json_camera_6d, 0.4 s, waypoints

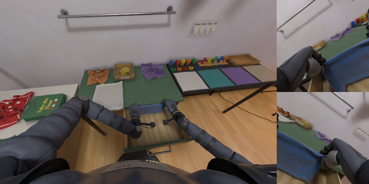R 190 96 721, -22 8 97, -12 -99 6, 4, tips 16 35 125, 22 54 127, 4 55 128, -13 48 122, -28 49 109. L -4 120 702, 5 4 100, 12 99 -5, 2, tips 17 -36 124, 23 -53 126, 4 -54 127, -13 -47 122, -27 -49 109. Base. Head 0 52. Camera 1457, 0 -62 -79
{"right": {"position": [0.190, 0.096, 0.721], "rotation": [-0.968, 0.107, -0.228, -0.123, -0.991, 0.058], "gripper": 0.004, "thumb": [0.016, 0.035, 0.125], "index": [0.022, 0.054, 0.127], "middle": [0.004, 0.055, 0.128], "ring": [-0.013, 0.048, 0.122], "little": [-0.028, 0.049, 0.109]}, "left": {"position": [-0.004, 0.120, 0.702], "rotation": [0.991, -0.124, -0.048, 0.121, 0.991, -0.051], "gripper": 0.002, "thumb": [0.017, -0.036, 0.124], "index": [0.023, -0.053, 0.126], "middle": [0.004, -0.054, 0.127], "ring": [-0.013, -0.047, 0.122], "little": [-0.027, -0.049, 0.109]}, "base": [0.000, 0.000, 0.000], "head": [-0.001, 0.907]}

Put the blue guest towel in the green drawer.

{"right": {"position": [0.207, 0.238, 0.723], "rotation": [-0.973, 0.072, -0.221, -0.142, -0.937, 0.319], "gripper": 0.000, "thumb": [0.019, 0.072, 0.107], "index": [0.019, 0.029, 0.115], "middle": [0.005, 0.040, 0.119], "ring": [-0.013, 0.047, 0.121], "little": [-0.027, 0.049, 0.110]}, "left": {"position": [0.012, 0.263, 0.704], "rotation": [0.987, -0.157, -0.043, 0.135, 0.938, -0.319], "gripper": 0.000, "thumb": [0.019, -0.071, 0.107], "index": [0.018, -0.028, 0.115], "middle": [0.005, -0.042, 0.120], "ring": [-0.013, -0.047, 0.122], "little": [-0.027, -0.050, 0.109]}, "base": [0.000, 0.000, 0.000], "head": [0.001, 0.907]}
